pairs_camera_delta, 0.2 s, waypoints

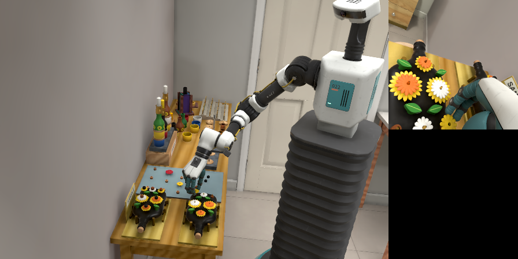R 5 248 1496, -4 90 44, -60 34 -73, 24, tips 15 27 124, 23 67 125, 6 65 125, -10 43 56, -22 41 51. Base. Camera 977, 4 -89 -45

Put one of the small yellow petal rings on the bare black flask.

position x=-2 y=+0 z=+1 grip=-15 thumb thumb_x=+0 thumb_y=+7 thumb_z=-2 index index_x=+0 index_y=-2 index_z=+0 middle middle_x=+0 middle_y=-4 middle_z=-1 ring ring_x=+0 ring_y=+0 ring_z=+0 little little_x=+1 little_y=+0 little_z=+1 | base forward=+0 left=+0 turn_left=+0.0
